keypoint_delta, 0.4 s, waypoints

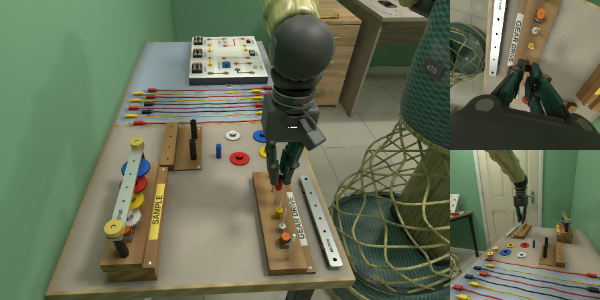R 105 392 404, -1 100 0, -100 -1 -5, 12. Camera 499, 0 65 76, 100 -1 0

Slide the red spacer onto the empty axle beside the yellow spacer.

R499537501490501498513501499
